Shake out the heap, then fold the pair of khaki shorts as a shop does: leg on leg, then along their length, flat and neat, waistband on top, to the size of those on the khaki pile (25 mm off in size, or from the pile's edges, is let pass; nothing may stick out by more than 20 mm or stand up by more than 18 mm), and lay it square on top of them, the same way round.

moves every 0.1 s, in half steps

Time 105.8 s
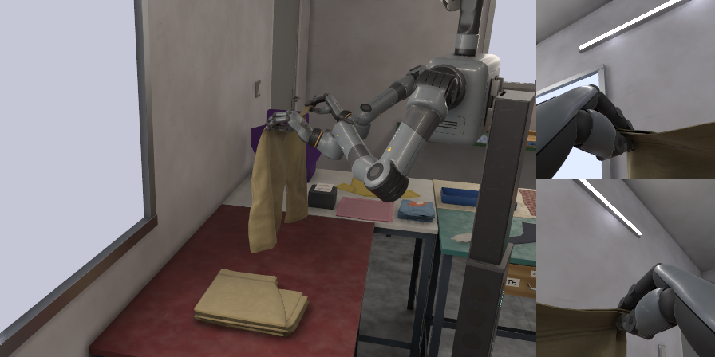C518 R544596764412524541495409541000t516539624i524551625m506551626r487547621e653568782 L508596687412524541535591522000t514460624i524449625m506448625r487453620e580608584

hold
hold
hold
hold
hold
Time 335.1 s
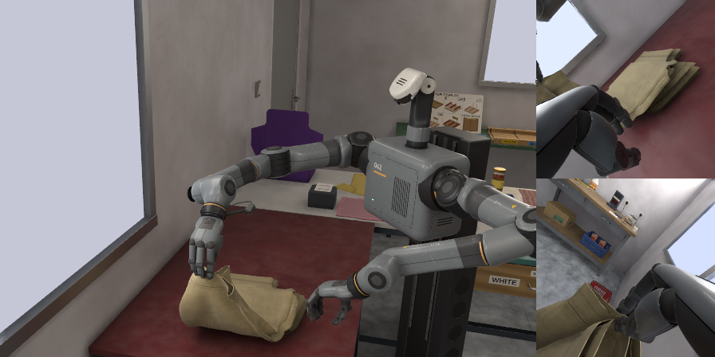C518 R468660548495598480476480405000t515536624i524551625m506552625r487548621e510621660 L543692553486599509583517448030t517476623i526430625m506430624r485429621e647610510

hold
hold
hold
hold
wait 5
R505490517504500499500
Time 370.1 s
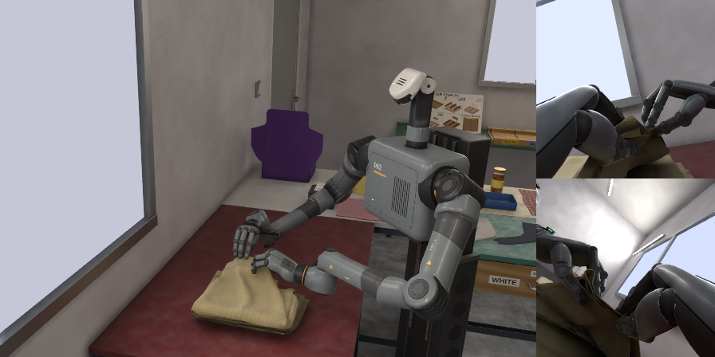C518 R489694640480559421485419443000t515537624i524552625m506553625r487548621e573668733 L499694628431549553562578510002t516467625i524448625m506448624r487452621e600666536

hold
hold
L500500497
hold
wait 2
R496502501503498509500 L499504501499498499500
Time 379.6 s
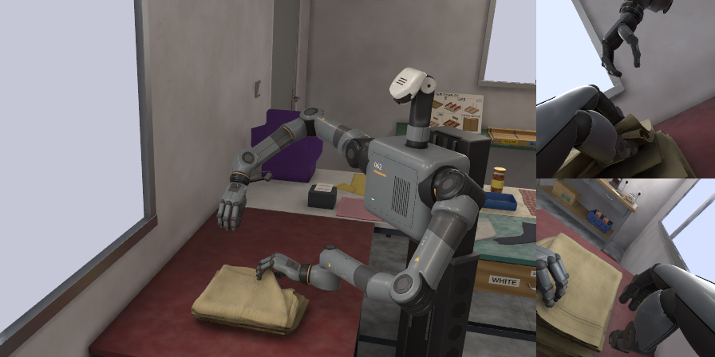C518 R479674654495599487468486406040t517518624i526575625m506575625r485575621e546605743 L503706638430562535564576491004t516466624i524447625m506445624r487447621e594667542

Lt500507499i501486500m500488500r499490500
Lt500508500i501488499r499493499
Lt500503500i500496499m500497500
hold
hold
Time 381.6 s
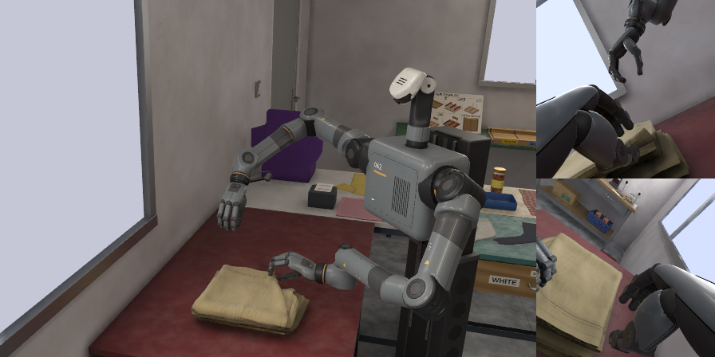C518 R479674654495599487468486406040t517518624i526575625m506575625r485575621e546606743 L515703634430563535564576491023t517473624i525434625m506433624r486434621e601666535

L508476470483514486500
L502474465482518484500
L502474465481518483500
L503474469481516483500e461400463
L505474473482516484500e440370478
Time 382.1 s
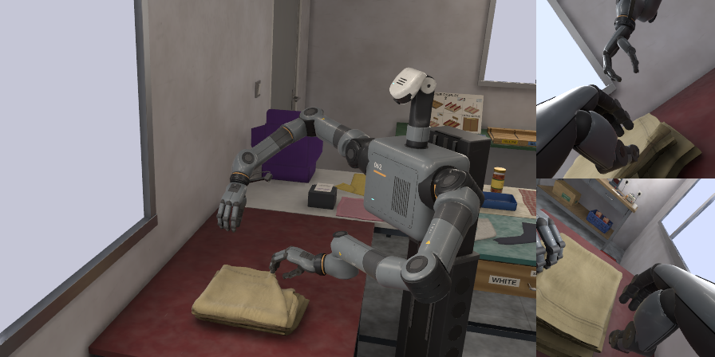C518 R479674654495599487468486406040t517518624i526575625m506575625r485575621e546606743 L517697625445577532571563469022t517472623i525434625m506433624r486434621e593644523

L505480482486516486500e418338501
R499500501 L500482480489512488500e410322537
L502486482487508490500e418328565
L498482472486510488500e446342571
L489478457485514487500e485372548
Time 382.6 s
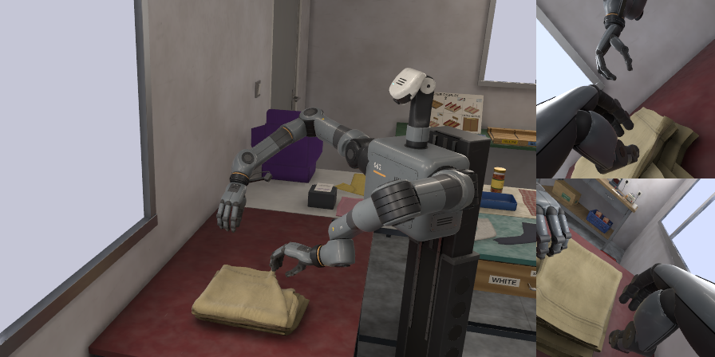C518 R479674655495599487468486406040t517518624i526575625m506575625r485575621e546606743 L518693619458587527573550453022t517472623i525434625m506434624r486434621e573600533

L485476450485520484500e514404520
L483474447485522484500e521418516
L484474449485522484500e521428519
L484476452485522484500e522444512
L484476452485522484500e526466498
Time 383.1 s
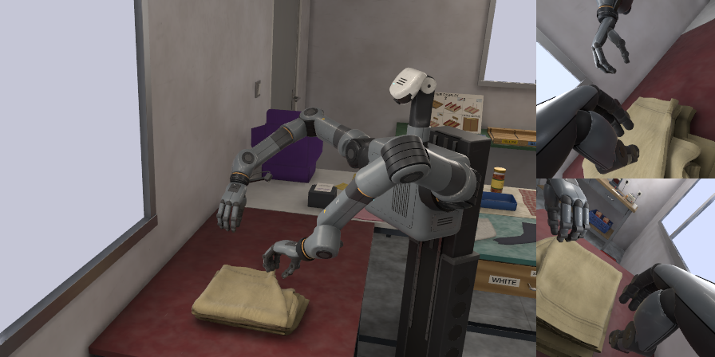C518 R479674654495599487468486406040t517518624i526575625m506575625r485575621e546606743 L514687604476595520567531433022t517472623i525434625m506434624r486434621e579579537

L484476452485522484500e529486481
L485478450485522484500e530510462
L485478447485522484500e531530454
L488482453488518487500e525536459
L493488476493510493500e512520480
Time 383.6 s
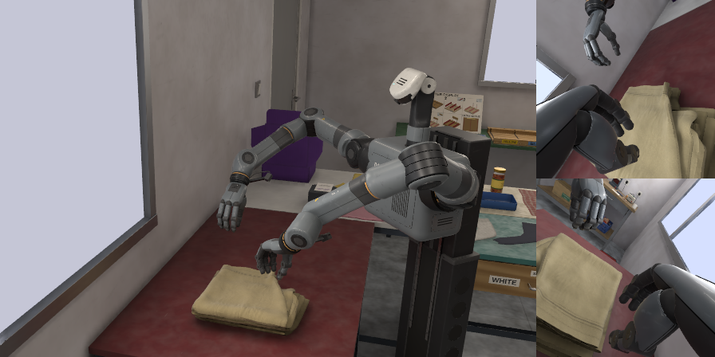C518 R479674654495599487468486406040t517518624i526575625m506575625r485575621e546606743 L510681590493599510556512418022t517472623i525434625m506434624r486434621e586582528

hold
hold
hold
hold
hold
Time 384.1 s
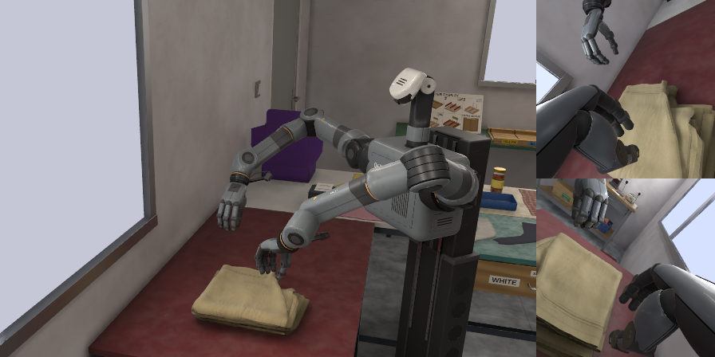C518 R479674655495599487468486406040t517518624i526575625m506575625r485575621e546606743 L510680590494599508555510417022t517472623i525434625m506434624r486434621e587583528

Le504510490
Le509524480
Le513532476
Le515538475
Le516544473
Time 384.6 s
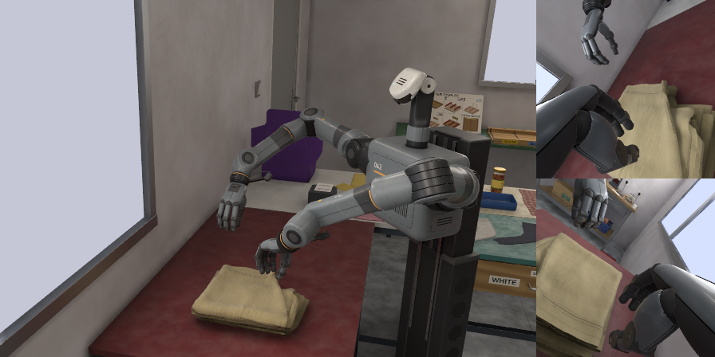C518 R479674655495599487468486406040t517518624i526575625m506575625r485575621e546606743 L510680590494599508555510417022t517472623i525434625m506434624r486434621e589589523

Le515550475
Le517554475
L501500499e517556478
Le517558481
L500504508500496500500t500504500i500496500m500496500r500496500e512556486
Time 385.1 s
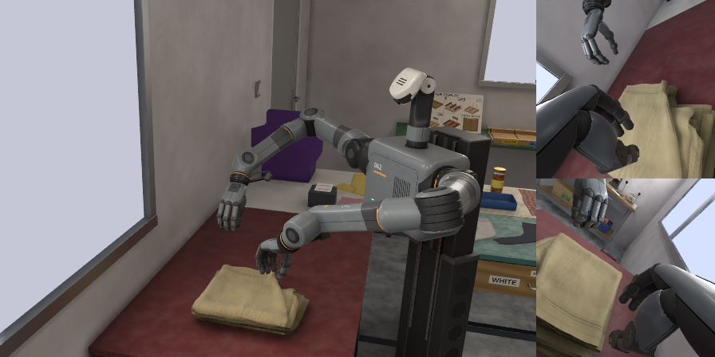C518 R479674655495599487468486406040t517518624i526575625m506575625r485575621e546606743 L510680590494599508555510417022t517472623i525434625m506434624r486434621e594604516

L498514535499486499500e490540501
L496522559497478497500e471526514
L497522572497476494500e460534522
Re500496500 L496522573499476496500e461546523
L495522569497474497500
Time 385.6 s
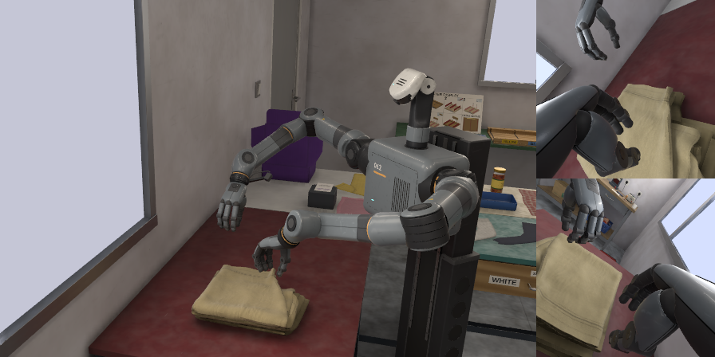C518 R479674655495599487468486406040t517518624i526575625m506575625r485575621e546605743 L510685603496600505568507427029t517476623i526430625m506430624r485430621e587614520

L496524568497474497500
L496522568499474499500
L497524566499474499500
L499526562497476497500
L499530557497476497500
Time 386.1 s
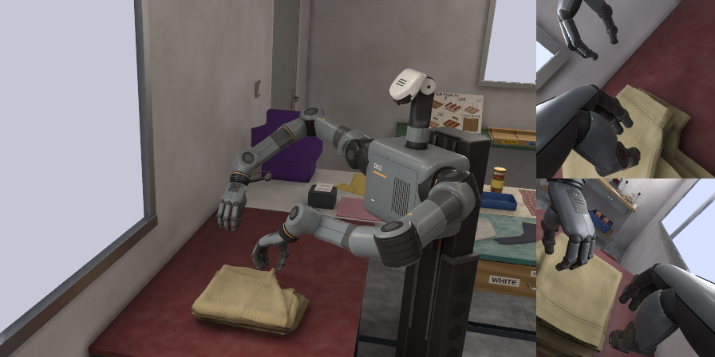C518 R479674655495599487468486406040t517518624i526575625m506575625r485575621e546605743 L509692623498600502585503448030t517476623i526430625m506430624r485430621e576630531

L499532557499476499500
L500532558499476499500
L500532558499476499500
L501530547499480499500e479526551
L504526524
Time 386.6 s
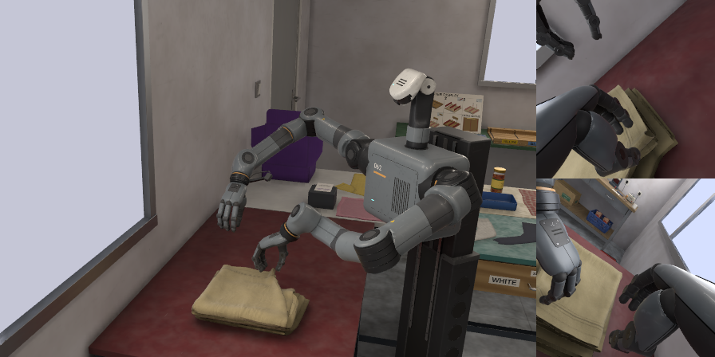C518 R479674655495599487468486406040t517518624i526575625m506575625r485575621e546605743 L509701638500600500595500468030t517476623i526430625m506430624r485430621e569641546

L504520504500498500500
L504520496
L506516497
L510510499
L514506497
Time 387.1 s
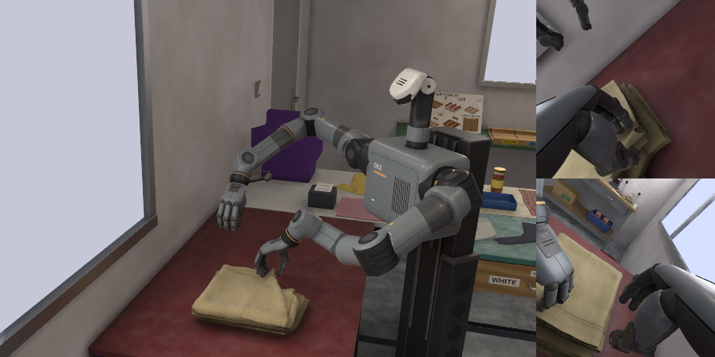C518 R479674654495599487468486406040t517518624i526575625m506575625r485575621e546605743 L510705638500600500595500469030t517476623i526430625m506430624r485430621e570643547

L516504496
L517502495
L517502495
L516502496
L516502496
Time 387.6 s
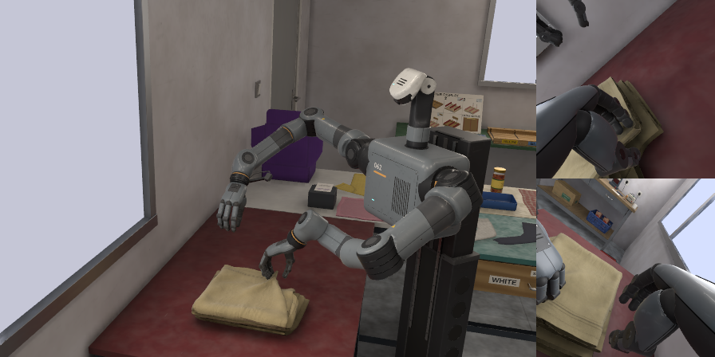C518 R479674654495599487468486406040t517518624i526575625m506575625r485575621e546605743 L515706637500600500595500469030t517476623i526430625m506429624r485430621e572644544

L513500496
L507500499
hold
hold
hold
L500502500
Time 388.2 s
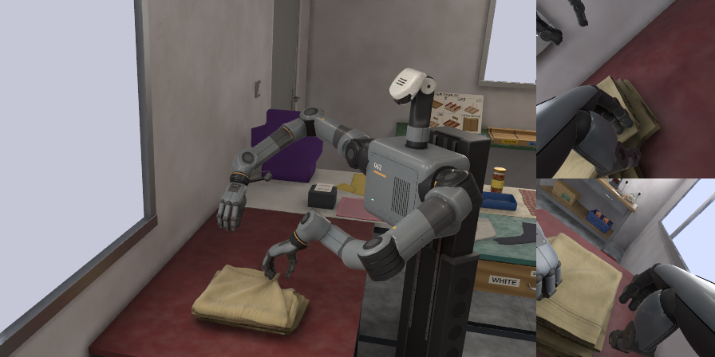C518 R479674655495599487468486406040t517518624i526575625m506575625r485575621e546605743 L516706637500600500595500469030t517476623i526430625m506429624r485430621e572645544

L500510500
L501516499
L501516499
L501514499t500501501m500501501
L501512499
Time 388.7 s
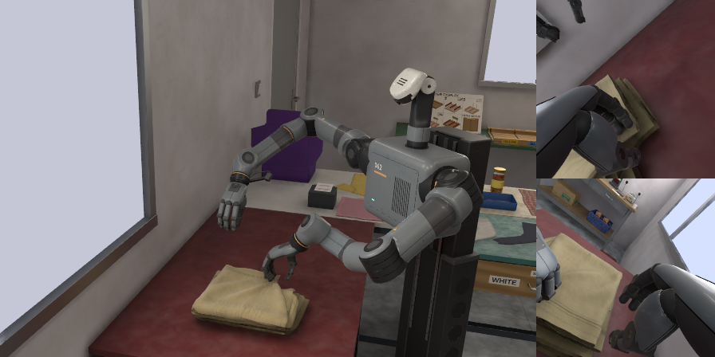C518 R479674655495599487468486406040t517518624i526575625m506575625r485575621e546605743 L516708637499600501595502469030t517477623i526430624m506430624r485430621e573646544

L501510499m500500501
hold
Lm500499501
Li500499501
hold
hold
L503508497
Li500498500m500498501
L501510499m500498501
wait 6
Lm500498502
hold
Li500498501
hold
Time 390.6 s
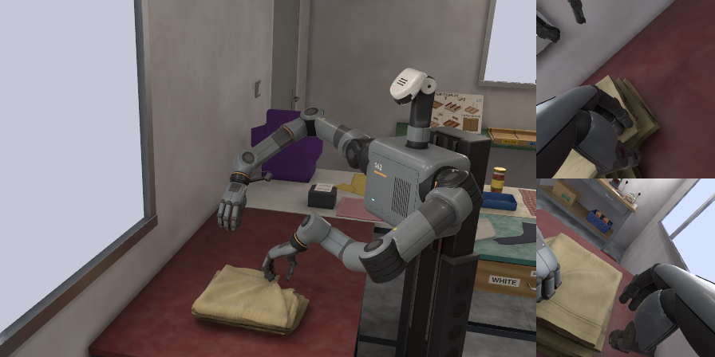C518 R479674655495599487468486406040t517518624i526575625m506575625r485575621e546605743 L516708637499600501595502469030t517477624i526430625m506430625r485430621e573646544

L500500500500500500500m500497501
L500500500500500497500
L503502497
L509502497i500499500
L511502497
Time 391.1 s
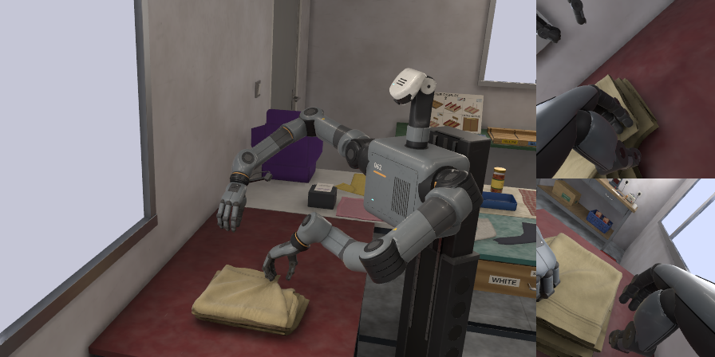C518 R479674655495599487468486406040t517518624i526575625m506575625r485575621e546605743 L517708637499600501595501469033t517477624i526428625m506427626r485430621e573646543

Li500500499
Li500501499m500501499
Lm500502499
Li500501500
Li500501500m500502500
L503502500i500502500m500502500
L507502499m500502500
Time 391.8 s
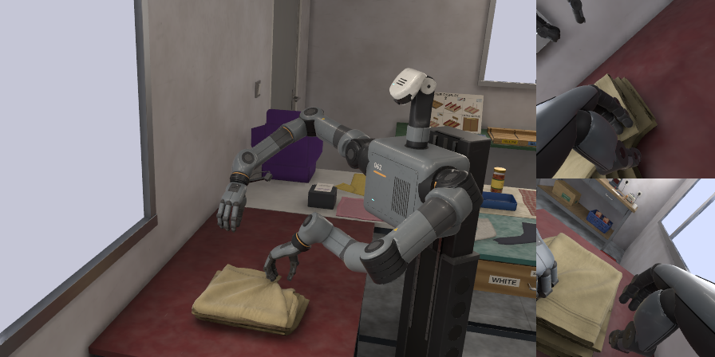C518 R479674655495599487468486406040t517518624i526575625m506575625r485575621e546605743 L518708637500600501595501469031t517477624i526430625m506429625r485430621e574646543

L509504497m500502500
L506508497
L503512500m500502499
L501514499
L501518499
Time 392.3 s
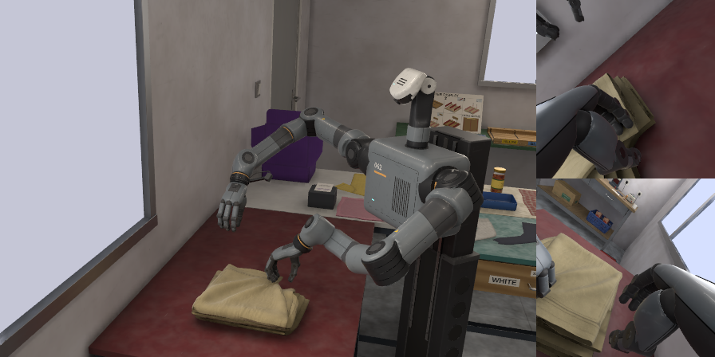C518 R479674655495599487468486406040t517518624i526575625m506575625r485575621e546605743 L519709636499600501595502469030t517477624i526431624m506431624r485430621e574647543

L500500500500500500500
Lm500500501
L500502500500500497500i500499501
Lm500500501
L501502499499500499500i500498500
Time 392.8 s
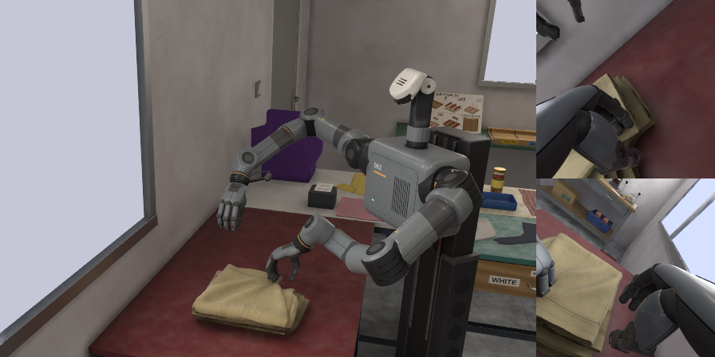C518 R479674654495599487468486406040t517518624i526575625m506575625r485575621e546605743 L519708636499600501595501469030t517477624i526431625m506431624r485430621e575647543

hold
hold
L500496500
L501484499
L500476500m500499500
L500474500m500499500
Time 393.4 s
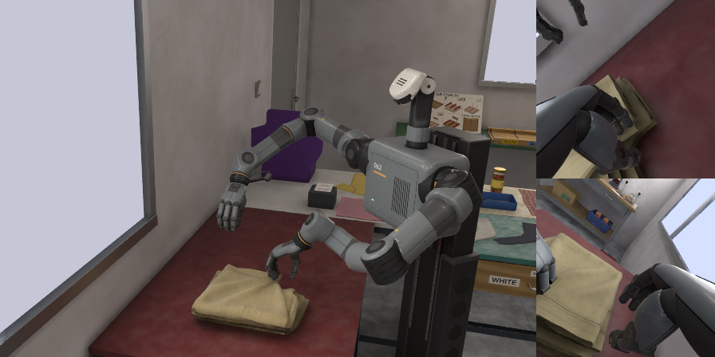C518 R479674655495599487468486406040t517518624i526575625m506575625r485575621e546605743 L519706636499600501595501469031t517477624i526430625m506430625r485430621e574646542

L506472486499504499500i500501500
L512470466499508499500
L516468456500512500500
L518468452500512500500e525462451
L518468452499512499500e525458454
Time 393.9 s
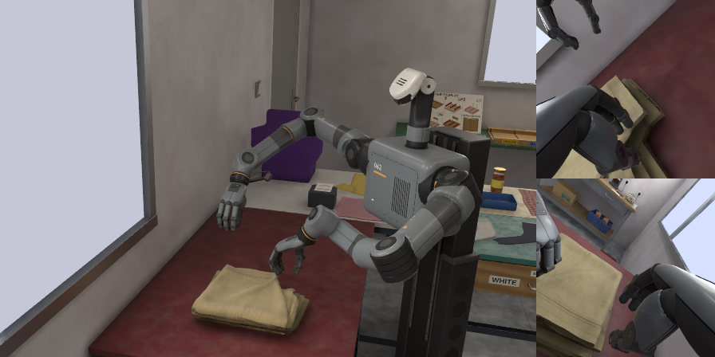C518 R479674654495599487468486406040t517518624i526575625m506575625r485575621e546605743 L522698627500600500592500462031t517477624i526430625m506429625r485430621e578639533

L516470456499512499500e528460457
L512478469499508499500
hold
hold
hold
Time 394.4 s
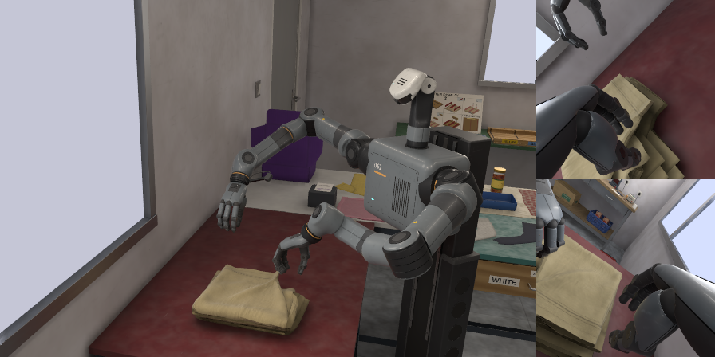C518 R479674654495599487468486406040t517518624i526575625m506575625r485575621e546605743 L525693621501600499590499456031t517477624i526430625m506429625r485430621e582633526

R498504474506500497500t500499500i500501500m500501500r500501500
R494508445513498496500t500494500i501506500m500507500r499507500
R491510431516498496500t500488500i501512500m500512500r499512500
R490512432517498495500t500484500i501516500m500516500r499515500
R491510433517498495500t500486500i501514500m500514500r499514500
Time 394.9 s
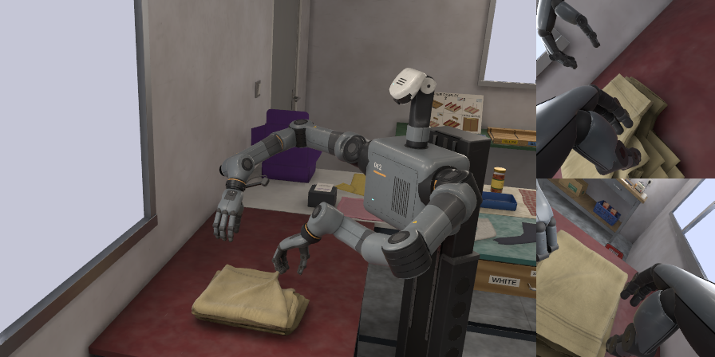C518 R478676643499600496469496405057t517510624i527584625m506584625r484584621e534617736 L524693621501600499590499456031t517477624i526430625m506429625r485430621e582633527

R494508433516498496500t500491500
R496510435516498496500
R496510435514496495500e452534435
R494510433514496495500e456540428
R493512435516498496500
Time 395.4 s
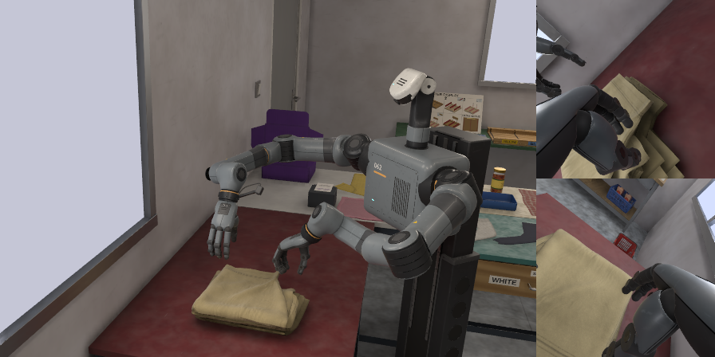C518 R476680624504599513472514405080t516498624i528595625m506595625r483595621e520627718 L525693621501600499590499456031t517477624i526430625m506429625r485430621e582633527

R493514435516500496500
R494518433517500495500
R494520433518500496500
R494520433520500495500
R493520435520500495500
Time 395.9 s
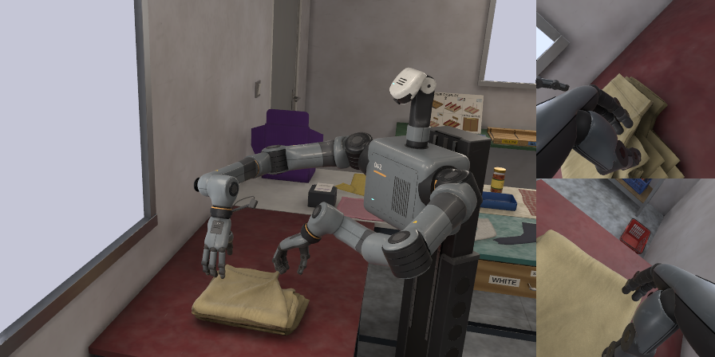C518 R474684607509595530474532409080t516498624i528595625m506595625r483595621e511629694 L525693621501600499590499456031t517477624i526430625m506429625r485430621e582633527

R493522435518500496500
R494522433517500495500
R494522436517500495500
R497524450516498496500
R498526466511500497500
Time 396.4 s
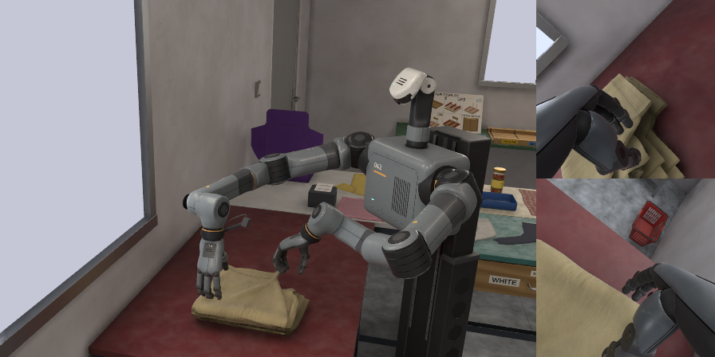C518 R472690590514587547476549416080t516498624i528595625m506595625r483595621e510629665 L525693621501600499590499456031t517477624i526430625m506429625r485430621e582633527

R498526474510500499500
R496528476510500499500
R496528473509500497500
R499530473509500497500
R500534486
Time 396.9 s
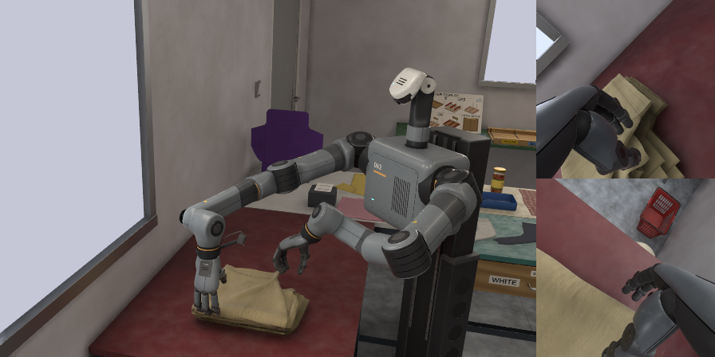C518 R471698584517582555477557421080t516498624i528595625m506595625r483595621e517629645 L524693621501600499590499456031t517477624i526430625m506429625r485430621e582633527

R501540501
R500544511
R501542510
R503528509
R503512509
